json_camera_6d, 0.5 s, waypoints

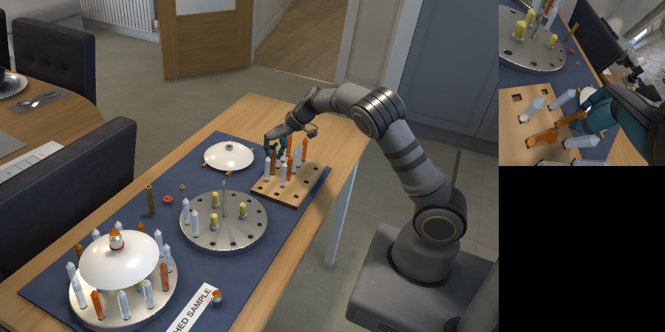R 75 -32 1225, -4 81 59, -100 -6 1, 6, tips 13 26 105, 13 52 106, 5 36 62. Base. Camera 1607, 4 -81 -59
{"arm": {"position": [0.075, -0.032, 1.225], "rotation": [-0.049, 0.587, -0.808, -0.998, -0.065, 0.013], "gripper": 0.006, "thumb": [0.013, 0.026, 0.105], "index": [0.013, 0.052, 0.106], "middle": [0.005, 0.036, 0.062]}, "base": [0.000, 0.000, 0.000]}

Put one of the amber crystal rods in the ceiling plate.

{"arm": {"position": [0.076, -0.055, 1.208], "rotation": [-0.040, 0.587, -0.808, -0.998, -0.059, 0.007], "gripper": 0.000, "thumb": [0.014, 0.035, 0.102], "index": [0.015, 0.043, 0.103], "middle": [0.005, 0.037, 0.057]}, "base": [0.000, 0.000, 0.000]}
